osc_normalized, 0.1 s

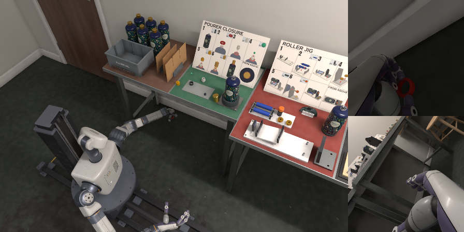R 614 -157 593, 8 99 13, 100 -7 -5, 96, tips 15 -12 123, 21 106 124, 4 106 125, -13 107 122, -28 104 102. L 227 826 34, 0 0 -100, -5 -100 0, 19, tips 17 -23 106, 17 -70 108, 6 -45 64, -10 -41 58, -21 -41 52. Base. Camera 841 -631 2012, -24 58 -78, 95 30 -6

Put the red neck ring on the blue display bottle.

[0.000, 0.000, 0.000, 0.000, 0.000, 0.000, -1.00, 0.000, 0.000, 0.000, 0.000, 0.000, 0.000, 0.000, 0.000, 0.000, 0.000, 0.000, 0.000, 0.000, 0.000, 0.000, 0.057, -0.086, 0.089, -0.016, -0.019, -0.027, 0.92, 0.000, 0.000, 0.000, 0.000, 0.000, 0.000, 0.000, 0.000, 0.000, 0.000, 0.000, 0.000, 0.000, 0.000, 0.000, 0.000, 0.000, 0.000]
